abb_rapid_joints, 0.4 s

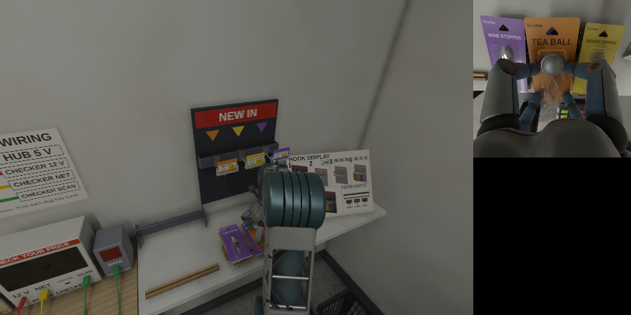R joints -28 31 14 112 -3 49 108, 579 75 89, 9 3 -100, -31 -95 -6, 67, tips 0 -43 156, 43 0 157, 0 44 157, -43 0 157. Torso joints 580. Base. Camera 30 164 728, 87 1 -50, 1 -100 0
MoveAbsJ [-28.4,31.2,13.6,112.4,-3.2,48.8,107.8], vmax, fine, tool0;
g_MoveTo 67.3;
Set_thumb [0.0,-42.7,156.3];
Set_index [43.5,0.0,156.9];
Set_middle [0.0,43.7,157.0];
Set_ring [-42.7,0.0,156.7];
Set_torso [580.4];
Set_base [0.0,0.0,0.0];

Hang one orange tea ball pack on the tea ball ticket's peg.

MoveAbsJ [-28.0,32.2,11.8,113.9,-5.2,48.0,108.0], vmax, fine, tool0;
g_MoveTo 52.4;
Set_thumb [0.0,-22.9,150.1];
Set_index [12.8,0.0,145.2];
Set_middle [0.0,13.2,145.8];
Set_ring [-13.6,0.0,145.9];
Set_base [0.2,0.0,0.0];
